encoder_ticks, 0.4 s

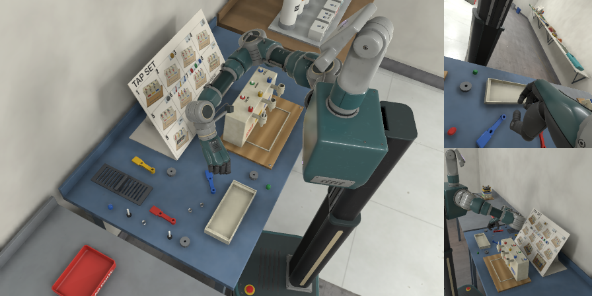R joints 60 49 -85 114 101 -69 -73, 333 -63 936, -1 -1 -100, -65 76 0, 6, tips 17 32 106, 18 62 107, 6 43 74, -10 40 66, -22 39 60. Torso joints 799. Base. Camera 304 675 2042, 2 -60 -80, -99 -13 7
2735,2606,1082,3347,3197,1259,1212,6,17,32,106,18,62,107,6,43,74,-10,40,66,-22,39,60,799,0,0,2048

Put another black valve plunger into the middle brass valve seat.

2744,2423,1066,3180,3180,1272,1226,7,17,31,106,18,62,107,6,44,74,-10,40,66,-21,39,60,799,0,0,2048
